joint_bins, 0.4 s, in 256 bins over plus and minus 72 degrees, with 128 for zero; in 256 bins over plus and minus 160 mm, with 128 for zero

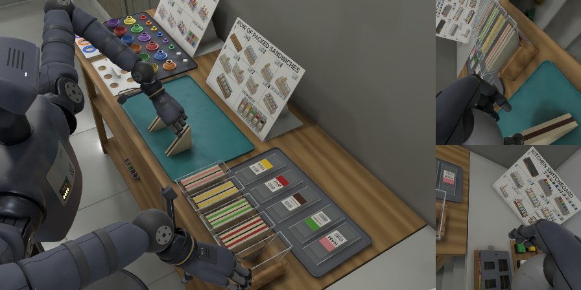R joints -15 131 24 121 96 -48 55, 492 -276 302, 0 0 -100, 100 0 0, 96, tips 15 -12 123, 21 106 124, 4 106 125, -13 107 122, -28 104 102. L joints 31 113 -57 134 106 -19 -53, 363 363 117, 28 16 -94, -51 86 0, 21, tips 15 -22 124, 15 -72 125, 7 -43 74, -10 -40 66, -21 -39 60. Torso joints 701. Base. Camera 492 -703 1111, 1 71 -71, 100 -1 0

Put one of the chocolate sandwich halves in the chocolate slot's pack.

129 127 128 128 128 128 128 255 128 128 128 128 128 128 128 128 128 128 128 128 128 128 128 128 128 122 126 132 132 118 55 128 128 128 128 128 128 128 128 128 128 128 128 128 128 128 128 128 128 128
